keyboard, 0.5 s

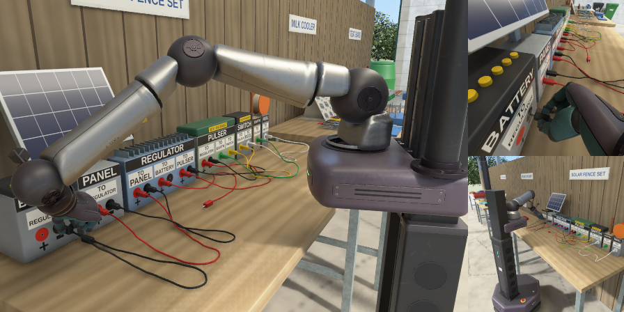R -365 367 722, -47 83 30, 54 0 84, 2, tips 15 35 124, 16 59 125, 7 45 63, -10 43 56, -22 42 51. Base. Camera 425, 0 27 96, 100 0 0

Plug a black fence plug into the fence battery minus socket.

> a9 r1 w4 x2 thumb 2 8 -4 index 2 -7 -5
